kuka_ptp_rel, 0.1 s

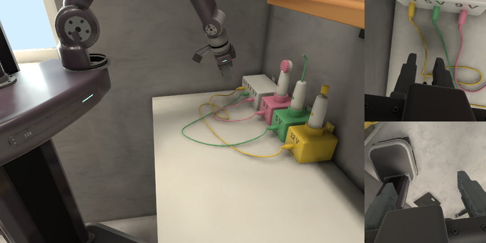R joints 40 -4 18 126 0 41 -40, 262 -357 262, 0 0 -100, 0 -100 0, 94. L joints 42 27 38 84 -49 15 30, 384 546 126, 13 39 -91, 47 -83 -29, 28. Torso joints 740. Base. Camera 584 -338 477, -35 78 -52, 92 38 -4

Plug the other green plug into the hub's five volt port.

R: PTP_REL {A1 -0.06, A2 0.01, A3 0.00, A4 -0.01, A5 -0.02, A6 0.01, A7 0.08}
L: PTP_REL {A1 0.48, A2 -3.63, A3 1.13, A4 2.82, A5 -0.71, A6 -0.39, A7 0.31}
